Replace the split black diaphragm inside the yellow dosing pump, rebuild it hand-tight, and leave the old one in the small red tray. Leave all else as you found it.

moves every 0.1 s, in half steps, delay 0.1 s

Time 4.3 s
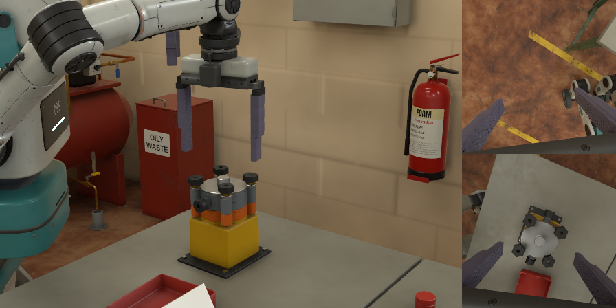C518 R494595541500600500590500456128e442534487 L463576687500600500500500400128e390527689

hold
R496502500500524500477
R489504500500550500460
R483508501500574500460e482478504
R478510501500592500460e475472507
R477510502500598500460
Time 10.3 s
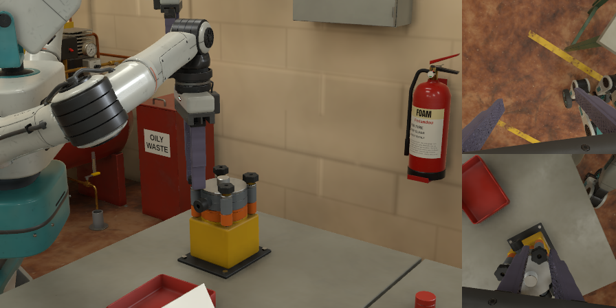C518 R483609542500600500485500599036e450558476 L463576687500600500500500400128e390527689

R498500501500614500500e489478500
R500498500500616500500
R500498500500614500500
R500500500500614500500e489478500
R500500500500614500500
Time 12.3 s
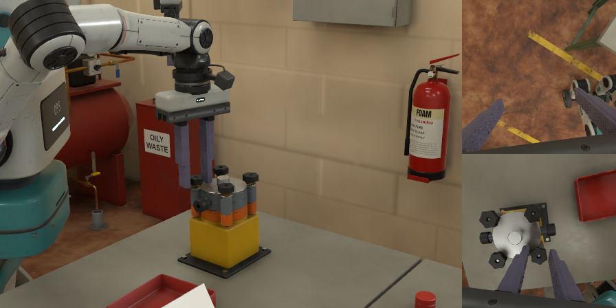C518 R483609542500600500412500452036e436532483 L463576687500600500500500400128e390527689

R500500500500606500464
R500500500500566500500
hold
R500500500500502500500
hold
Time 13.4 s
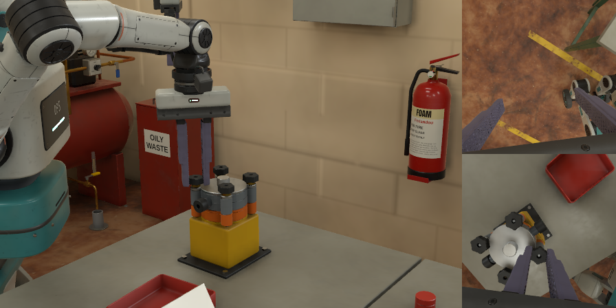C518 R483609542500600500403500476026e436531483 L463576687500600500500500400128e390527689

R500500500498386501500
R500500500500386500500
R500500500500386500500e515524489
R500500500500386500500
R500500500500386500500
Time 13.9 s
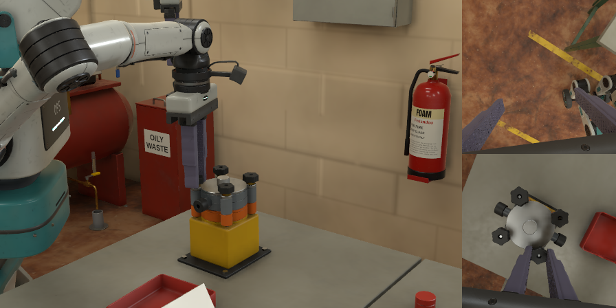C518 R482609542500600500476500403026e441539479 L463576687500600500500500400128e390527689

R500500500500386500500e513522494
R500500500500386500500
R500500500500386500500
R500500500500386500500
R500500500500384500500e511518500
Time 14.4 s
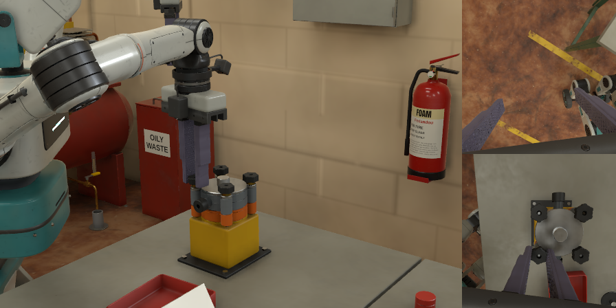C518 R482609542500600500575500434026e445546476 L463576687500600500500500400128e390527689

R500500500500384500500
R500500500500386500500
R500500500500386500500
R500500500500386500500e509516500
R500500500500386500500
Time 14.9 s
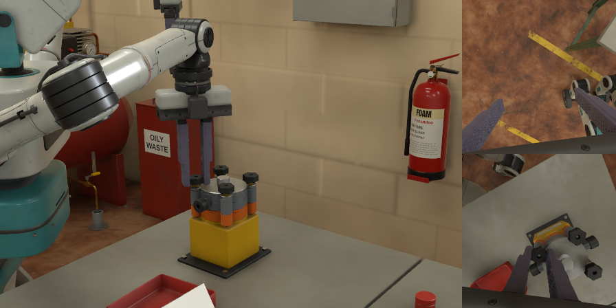C518 R483609542500600500593500536026e448553476 L463576687500600500500500400128e390527689

R500498500500386500500
R500498500500386500500
R500498500500384500500e506514499
R500498500500384500500
R500498500500394500510
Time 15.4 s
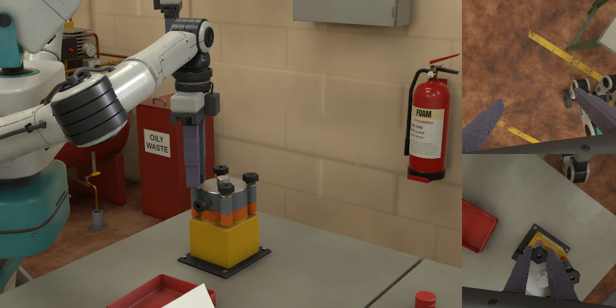C518 R483609542500600500511500599026e450557476 L463576687500600500500500400128e390527689

R500498500500434500500
hold
hold
R500500500500500500500
hold
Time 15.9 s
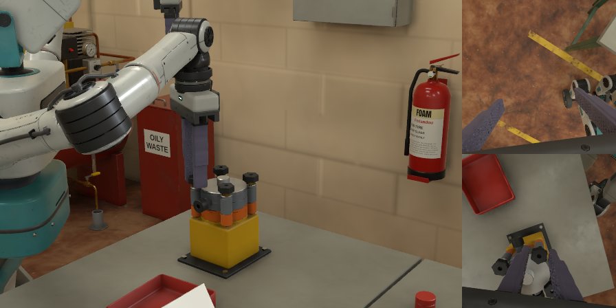C518 R483608542500600500461500592036e452560476 L463576687500600500500500400128e390527689

hold
hold
R498500501500548500500
R500500500500596500500e490480498
R500500500500614500500
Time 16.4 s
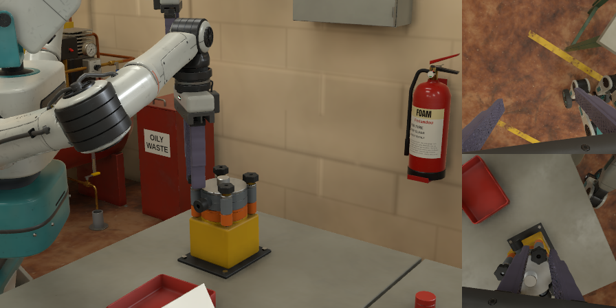C518 R482609542500600500485500599036e451560476 L463576687500600500500500400128e390527689

R500498500500616500500
R500500500500614500500
R500500500500614500500e488478499
R500500500500614500500
R500498500500614500500
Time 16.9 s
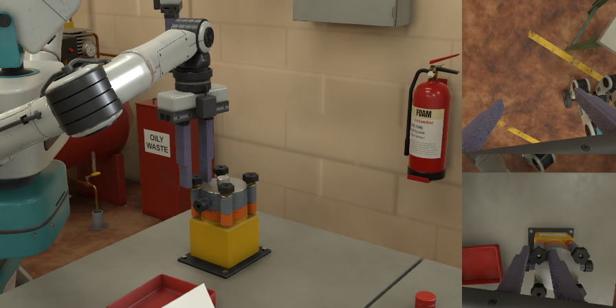C518 R482609542500600500581501559036e449554476 L463576687500600500500500400128e390527689

R500500500500614500500e489478500
R500500500499614498500
R500500500499614498500
R500500500500614500500
R500500500502614499500e485474505
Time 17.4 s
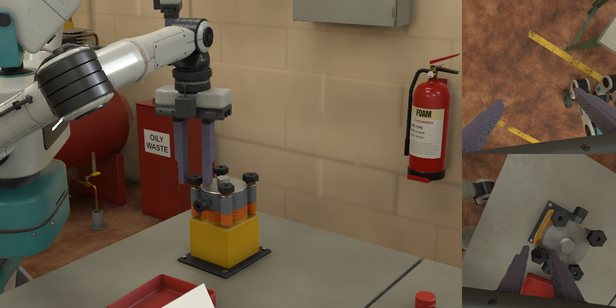C518 R482609542500600499590500456036e446548477 L463576687500600500500500400128e390527689

R500500500500614500500
R500498500500614500500
R500500500500614500500
R500500500500614500500e484472509
R500500500499614498500
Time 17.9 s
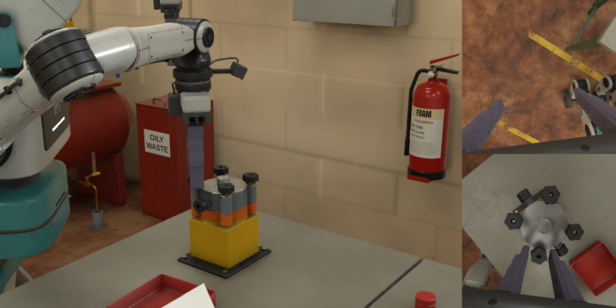C518 R482609542499600500502500400036e443542478 L463576687500600500500500400128e390527689

R500498500499616498500
R500500500500614500500
R500500500500614500500e483470516
R500500500500614500500
R498500501500614500500
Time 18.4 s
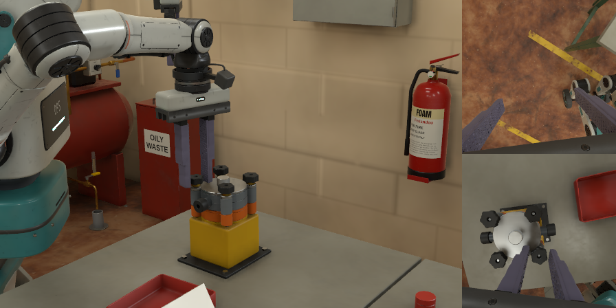C518 R483608542500600500412500452036e438534481 L463576687500600500500500400128e390527689

R500500500500606500464
R500498500500566500500
R500500500
R500500500500504500500
R500500500500500500500
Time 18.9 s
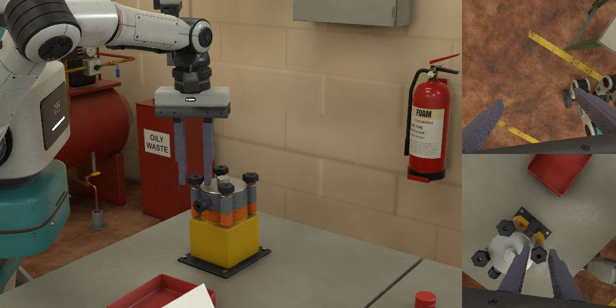C518 R483608542500600500401500512026e435529485 L463576687500600500500500400128e390527689

hold
R500500500500492500500e499498503
R500500500500452500500e506508493
R500500500500408500500
R500500500500388500500
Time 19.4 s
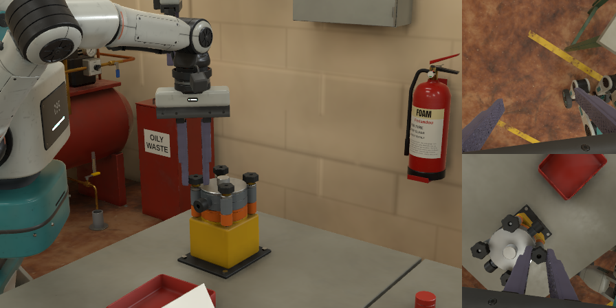C518 R483608542500600500401500487026e435529484 L463576687500600500500500400128e390527689

R500500500500386500500
R500500500500386500500
R500500500500386500500e515524489
R500500500500386500500
R500500500500386500500
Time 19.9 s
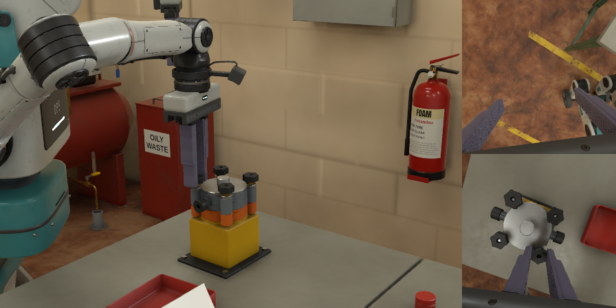C518 R482608542500600500465500406026e440538479 L463576687500600500500500400128e390527689

R500500500500386500500
R500500500500384500500e513522494
R500500500500384500500
R500500500500386500500
R500500500500386500500
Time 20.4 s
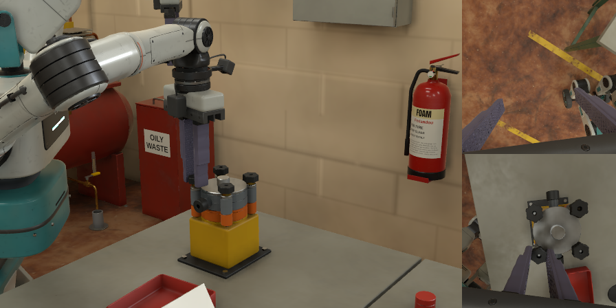C518 R482608542500600500568500426026e444545477 L463576687500600500500500400128e390527689

R500500500500386500500e510518498
R500500500500386500500
R500500500500386500500
R500500500500386500500
R500500500500386500500e509516500
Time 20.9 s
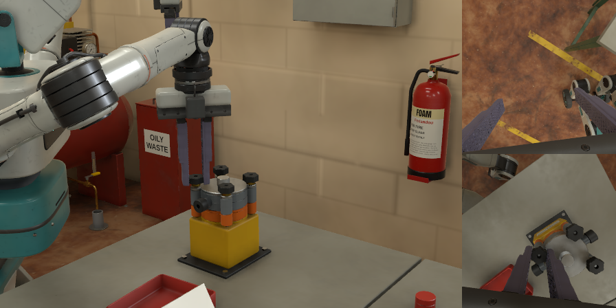C518 R483608542500600500597500526026e448551476 L463576687500600500500500400128e390527689

R500500500500384500500
R500500500500384500500
R500500500500386500500
R500500500500386500500e504512500
R500500500500386500500
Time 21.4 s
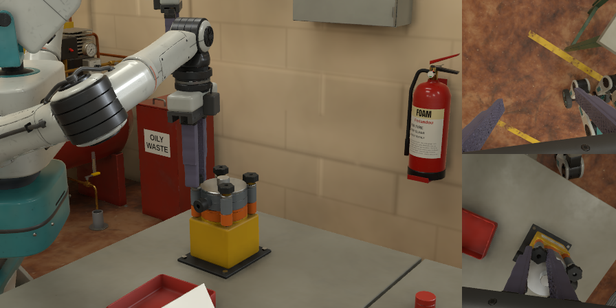C518 R483608542500600500522500598026e450557476 L463576687500600500500500400128e390527689

R500498500500394500510
R500500500500434500500
R500500500500476500500
hold
hold
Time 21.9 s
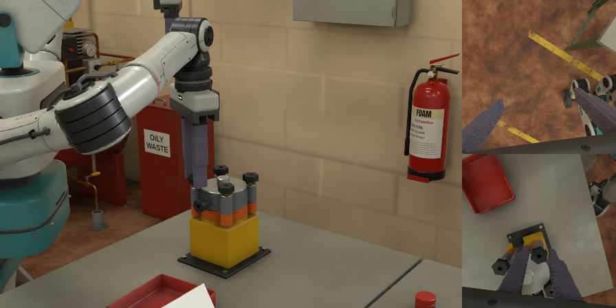C518 R483608542500600500460500592036e452560476 L463576687500600500500500400128e390527689

hold
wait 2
R500500500500548500500
R500500500500598500500e493482499
R500498500500614500500
R500498500500614500500
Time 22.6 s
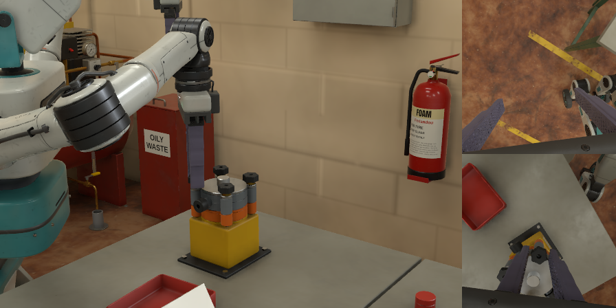C518 R483608542500600500496500600036e451558476 L463576687500600500500500400128e390527689

R500500500500614500500e489478500
R500500500500614500500
R500500500500614500500
R500500500500614500500
R500500500500614500500e489478500
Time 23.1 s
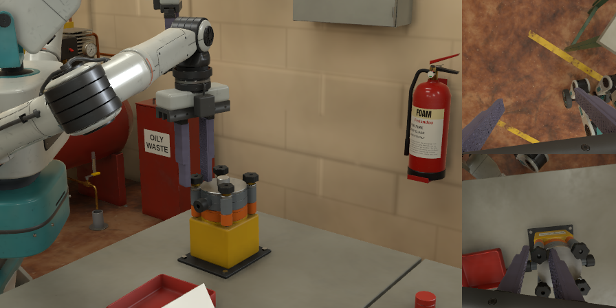C518 R482608542500600500586500550036e448553476 L463576687500600500500500400128e390527689

R498500501500614500500
R500500500500616500500
R500500500500616500500e486476504
R500500500499614498500
R500498500499614498500
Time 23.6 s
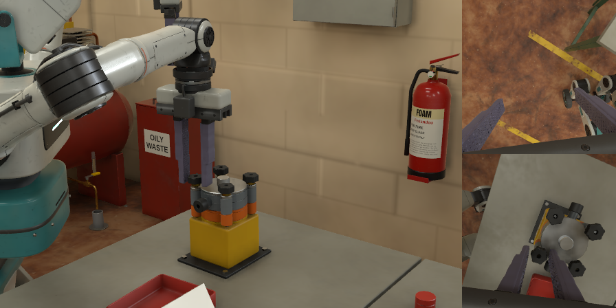C518 R483608542499600500584500446036e445547477 L463576687500600500500500400128e390527689

R500500500500614500500
R500500500500614500500e486472508
R500500500500614500500
R500500500500614500500
R500500500500614500500e483472512
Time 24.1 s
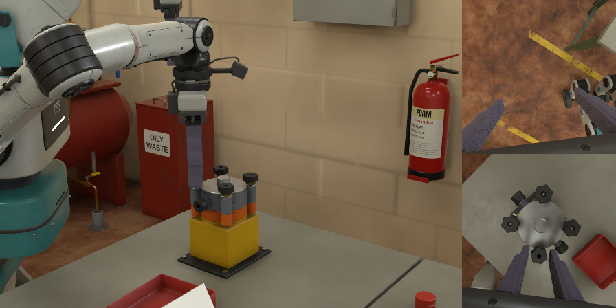C518 R482608542500600500491500400036e442540478 L463576687500600500500500400128e390527689

R500500500500614500500
R500500500500614500500
R500500500500614500500
R500498500500614500500e478468520
R500500500500606500464
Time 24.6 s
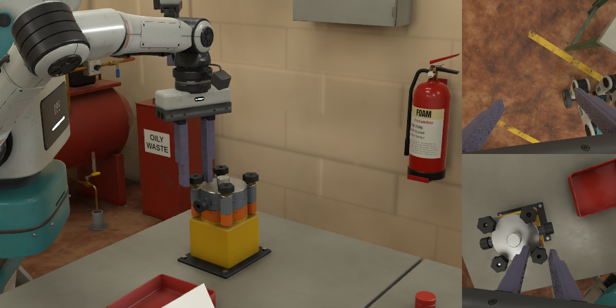C518 R483608542500600500408500462036e438533482 L463576687500600500500500400128e390527689

R500500500500566500500
R500500500498522501500
hold
R500500500500500500500
hold
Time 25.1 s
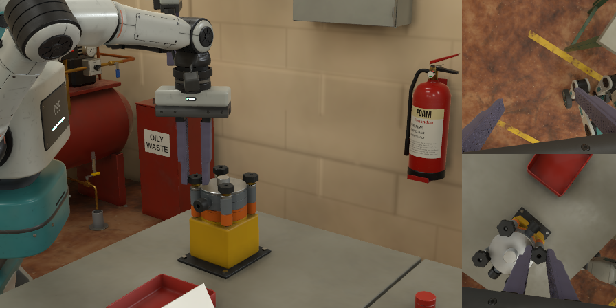C518 R483608542500600500401500512026e435529485 L463576687500600500500500400128e390527689

R500500500500492500500
R500500500500450500500
R500500500500408500500
R500500500500390500500
R500500500500386500500
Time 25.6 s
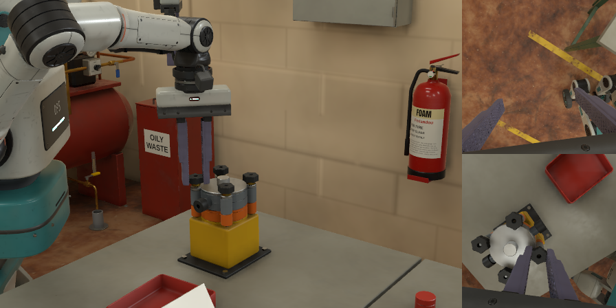C518 R483608542500600500403500476026e437532483 L463576687500600500500500400128e390527689

R500500500500386500500e515524485
R500500500500386500500
R500500500500386500500
R500500500501386502500
R500500500501386502500e512524492
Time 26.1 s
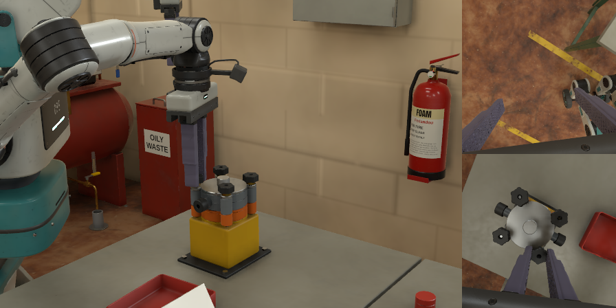C518 R483608542500600500476500403026e442539479 L463576687500600500500500400128e390527689

R500500500500386500500
R500500500500384500500
R500500500501384502500
R500500500500386500500e512520497
R500500500500386500500
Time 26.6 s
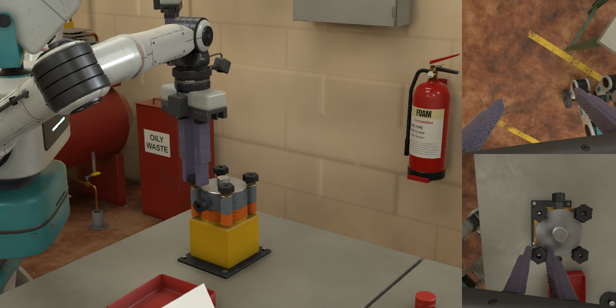C518 R483608542500600500575500434026e445547477 L463576687500600500500500400128e390527689

R500500500500386500500
R500500500500386500500e511518500
R500500500500386500500
R500500500500386500500
R500500500498384501500e510518502
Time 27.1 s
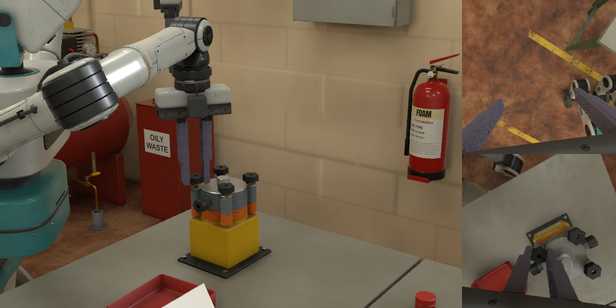C518 R483608542500600500593500536026e448552476 L463576687500600500500500400128e390527689

R500500500500384500500
R500500500500386500500
R500500500498386501500e508514503
R500498500500386500500
R500498500500394500510
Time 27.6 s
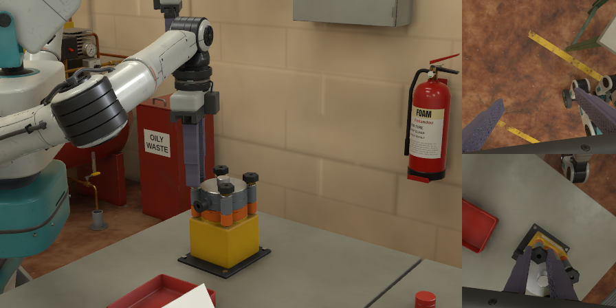C518 R483608542500600500511500599026e451558476 L463576687500600500500500400128e390527689

R500500500500434500500
R500500500500476500500
hold
hold
hold
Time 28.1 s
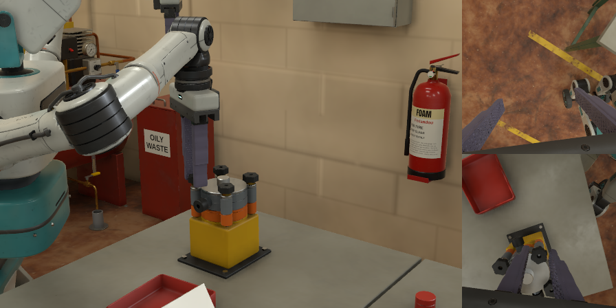C518 R483608542500600500460500592036e452560476 L463576687500600500500500400128e390527689

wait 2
R500500500500548500500
R500500500500598500500e491478500
R500498500500614500500
R500498500500614500500
R500500500500614500500
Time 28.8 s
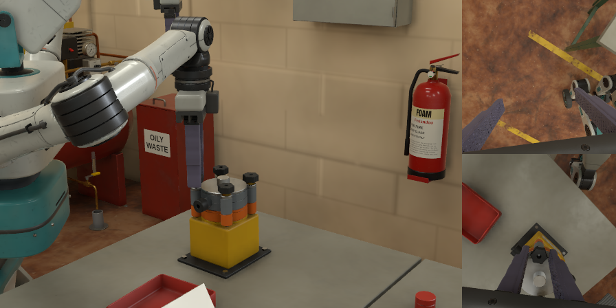C518 R483608542500600500517500598036e450557476 L463576687500600500500500400128e390527689

R500500500500614500500e489478500
R500500500500614500500
R500500500500614500500
R500500500500614500500
R501500502500614500500e488476503
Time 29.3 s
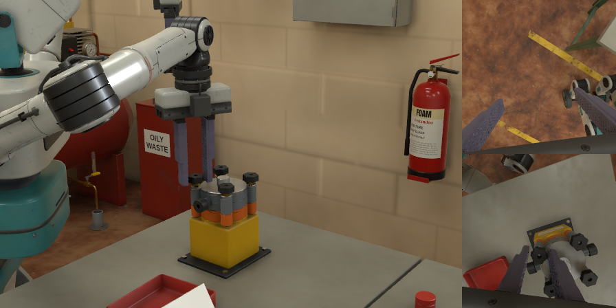C518 R483608541500600500595500530036e448552476 L463576687500600500500500400128e390527689

R500500500500616500500
R500498500499616498500
R500500500500614500500
R500500500500614500500e486474504
R500500500500614500500
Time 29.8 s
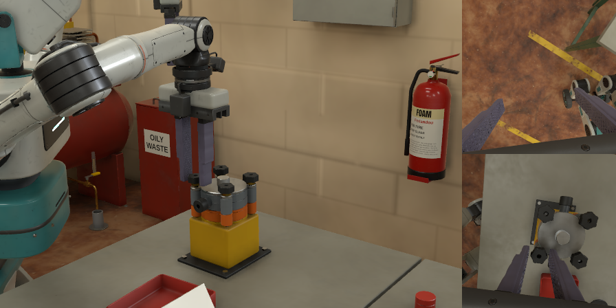C518 R483608542500600500571500429036e445546477 L463576687500600500500500400128e390527689

R500500500500614500500
R500500500500614500500e484472509
R500500500499614498500
R500500500499614498500
R500500500500614500500
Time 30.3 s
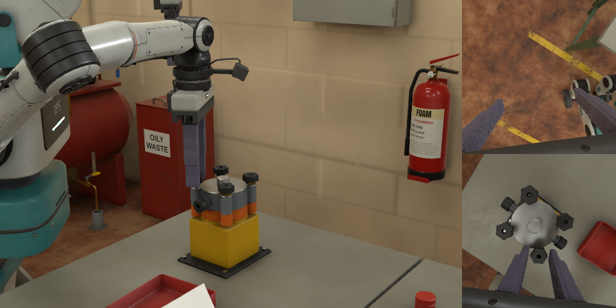C518 R483608542500600500470500405036e441539479 L463576687500600500500500400128e390527689

R500500500500614500500e483470516
R500500500500614500500
R498498501500614500500
R500500500500606500464
R500500500500566500500
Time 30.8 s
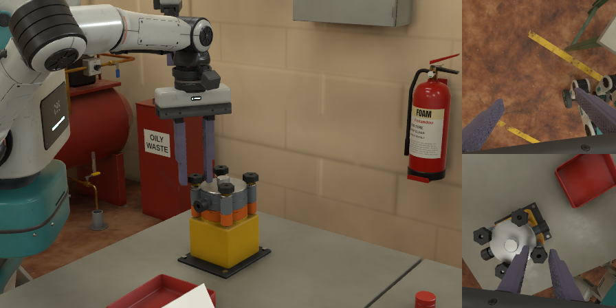C518 R482608542500600500401500483036e436531483 L463576687500600500500500400128e390527689

R500500500500522500500
hold
hold
hold
R500500500500492500500
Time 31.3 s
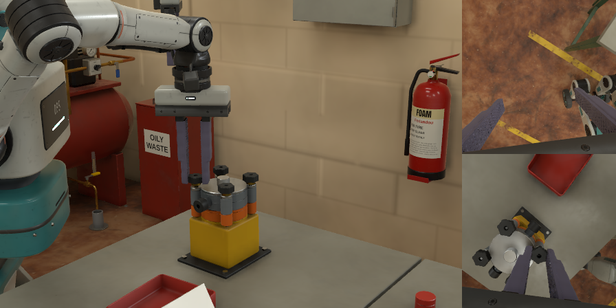C518 R483608542500600500401500512026e435529484 L463576687500600500500500400128e390527689

R500500500500452500500
R500500500500410500500e512520488
R500500500500392500500
R500500500500390500500
R500500500500390500500
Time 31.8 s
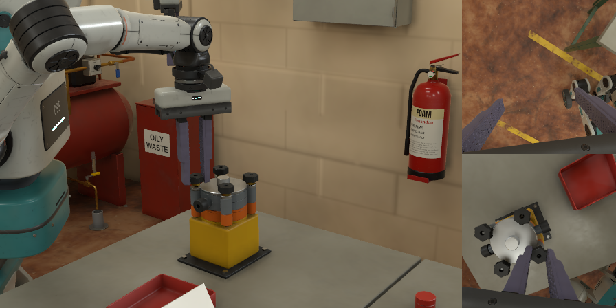C518 R482608542500600500410500457026e438533482 L463576687500600500500500400128e390527689

R500500500500388500500
R500500500500388500500e513522490
R500500500500390500500
R500500500500388500500
R500500500500388500500
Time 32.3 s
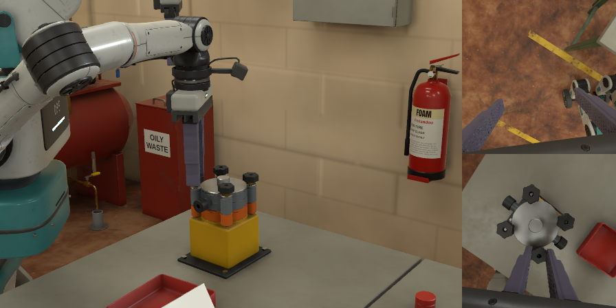C518 R482608542500600500493500400026e442541478 L463576687500600500500500400128e390527689

R500500500500388500500e511520495
R500500500500388500500
R501500502500390500500
R501500502500390500500
R501500502500388500500e510518498
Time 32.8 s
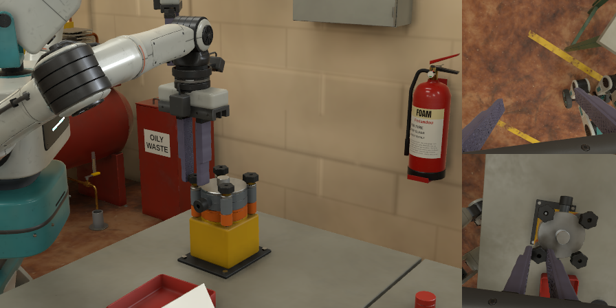C518 R482608541500600500584500446026e446548476 L463576687500600500500500400128e390527689

R501500502500388500500
R501500502500388500500
R501500502500388500500
R498500501500388500500e505514498
R498498501500388500500
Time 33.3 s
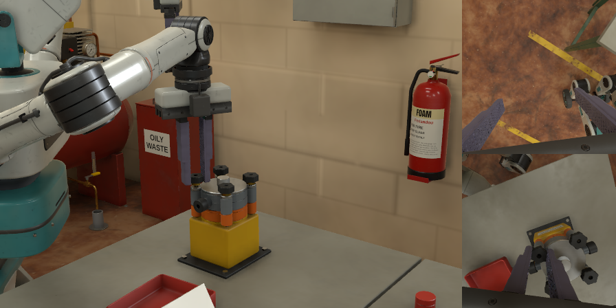C518 R483608541500600500588500547026e449554476 L463576687500600500500500400128e390527689

R498496501500388500500
R498494501500388500500
R498492501500388500500e508512503
R498490501500396500500e502500504
R500494500500436500500e499494503
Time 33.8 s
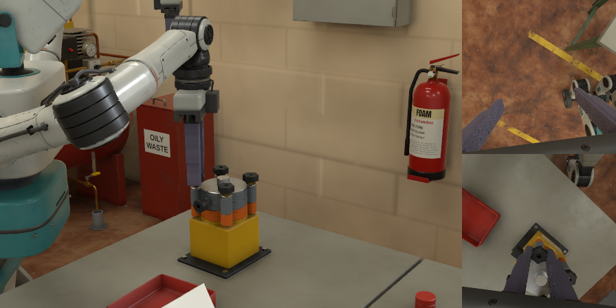C518 R483607542500600500502500600026e451558476 L463576687500600500500500400128e390527689

hold
R500500500500498500500
hold
R500498500
R500486500
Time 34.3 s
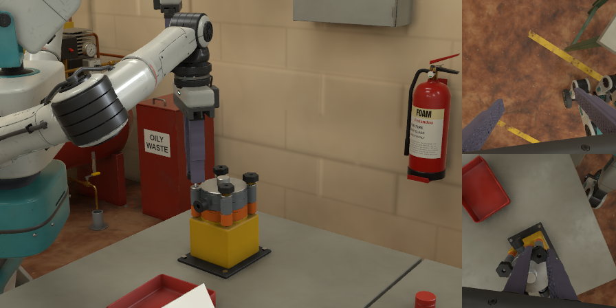C518 R483606542500600500473500596026e451557476 L463576687500600500500500400128e390527689

R498472501500504500500e492474506
R492468506500516500500e486462508
R483476512500532500500e489468509
R470510522500546500500e495484504
R457548532500556500500e501496502
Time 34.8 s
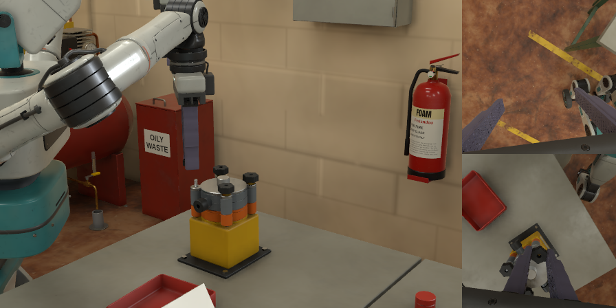C518 R480601544500600500491500600026e448551477 L463576687500600500500500400128e390527689

R449572538501560502500e504504505
R447580539501562502500e510510509
R454588536500564500500e518522512
R463594530502566499500e519526513
R474600520503562501500e518526512
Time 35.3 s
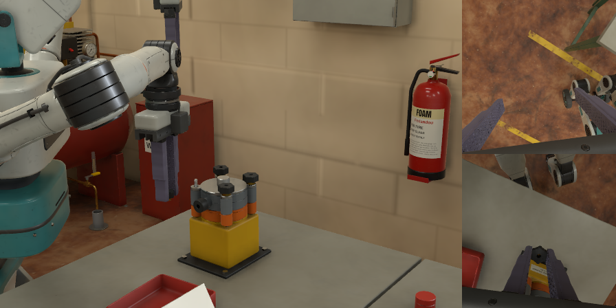C518 R467622553500600499547501588026e451553480 L463576687500600500500500400128e390527689

R483598512503556501500
R492582506502546499500
R496560502500532500500
R500536500500518500500
R502522499
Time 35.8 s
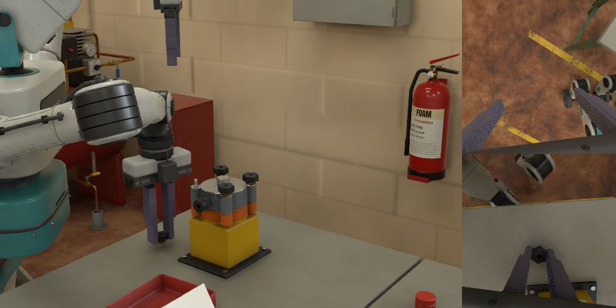C518 R463644556499600500580501561026e455560483 L463576687500600500500500400128e390527689

R500510500
R500504500500500500516
hold
hold
hold
hold
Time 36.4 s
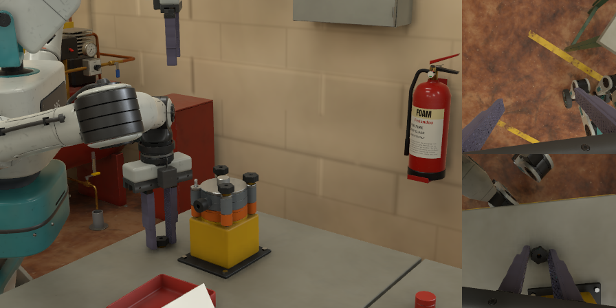C518 R464646556500600500581500559042e456561483 L463576687500600500500500400128e390527689

R500498500
hold
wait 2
R500484500
R500466500500504500500
R500446500500534500500
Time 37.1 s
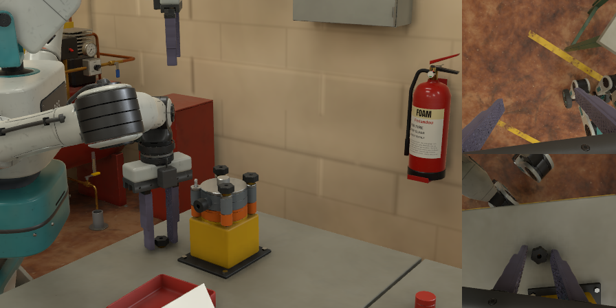C518 R464645556500600500580500559042e456561483 L463576687500600500500500400128e390527689

R500428500500568500500e479452498
R500416500500588500500e472440501
R500414500500598500500e470442500
R504416498500602500500e469444505
R510420498498604501500e468446507
